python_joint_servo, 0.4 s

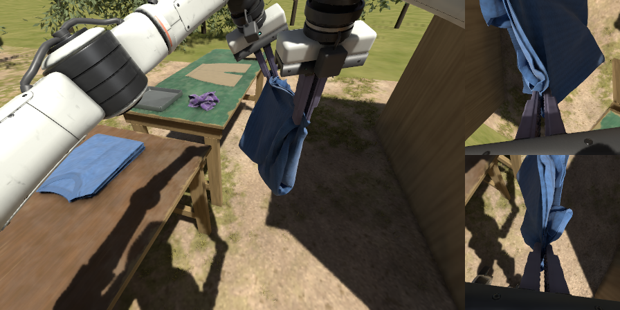R joints 108 11 -79 73 88 -102 41, 545 -29 1174, 28 -1 -96, 34 -93 11, 7. L joints 102 3 -69 28 85 -79 -133, 722 46 1185, 42 -35 -84, -25 84 -48, 7. Torso joints 400. Base. Head 14 40. Camera 151 21 1379, 74 19 -64, 25 -97 0
right.servo_j([1.883, 0.184, -1.378, 1.272, 1.537, -1.776, 0.724])
right.gripper.move(0.007)
left.servo_j([1.787, 0.050, -1.211, 0.489, 1.486, -1.375, -2.329])
left.gripper.move(0.007)
torso.move(0.400)
base.move(0.000, 0.000, 0.000)
head.move(0.248, 0.701)

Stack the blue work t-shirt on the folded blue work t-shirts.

right.servo_j([1.883, 0.183, -1.378, 1.269, 1.538, -1.777, 0.724])
right.gripper.move(0.005)
left.servo_j([1.788, 0.047, -1.211, 0.484, 1.486, -1.373, -2.333])
left.gripper.move(0.006)
base.move(0.102, 0.000, 0.000)
head.move(0.247, 0.701)
